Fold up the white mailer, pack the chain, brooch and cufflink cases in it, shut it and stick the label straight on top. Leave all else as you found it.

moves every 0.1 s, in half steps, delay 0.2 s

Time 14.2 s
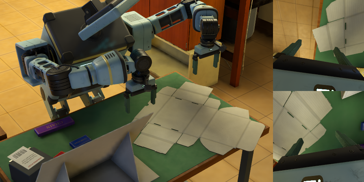C532 R506753632501600500415501447110e432709611 L581753708499600499415499447110e571707784

hold
R500496500 L500496500
R500484500e502498500 L500484500e496480502
R500468500e502494502 L500468500e494460502
R500456502e504482504 L500456500e492448502
R500458500498500500500e502478506 L500458500e494452502
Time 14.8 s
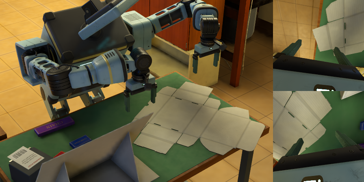C532 R506751632501600500415501447110e432708611 L581752708499600499415499447110e570705784

R500462500e500476504 L500462502e494456502
R500466500e500474504 L500468500500500500500e496458502
R500466500e500472504 L500464500e496456502
R500462500e500468506 L500460500e496452502
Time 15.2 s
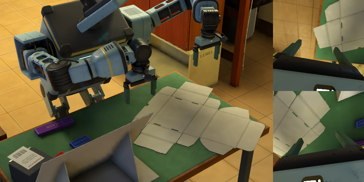C532 R506741632501600499415500447110e432704612 L581742708499600499415499447110e569695785

R500456500e500464506 L500458500e494448502
R500456500e498464506 L500458500e494450502
R500462500e498468506 L500462500500500500500e496454502
R500460498e498466506 L500458500e496452502
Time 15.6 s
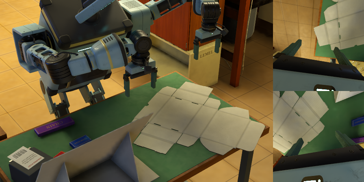C532 R506733632501600499415500447110e432697614 L581734708500600499415499447110e568684785

R500458500e498462506 L500458500e494448500
R500464500e500466506 L500462500e494450500
R500472500e500474506 L500472500e498456498
R502484500502500500500e498482504 L502484500e500464498
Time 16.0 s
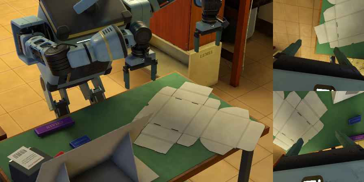C532 R506723632501600499415500447110e432689615 L581724708500600499415499447110e567673785

R502498500e500496502 L502498500e500482498
R500506500 L500504500e500498498
Le500504498
L500496500500500500500
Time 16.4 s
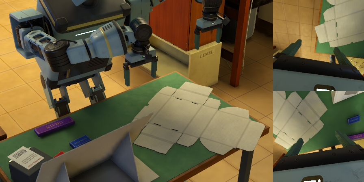C532 R506721632501600500415501447110e432685616 L581722708500600499415499447110e566666784

L500496500
R500500498500500500494 L516506498494502496495
R498506494500498500500e496496498 L552524497478508483500
R498512490498496500492e490494496 L574536494469514477488
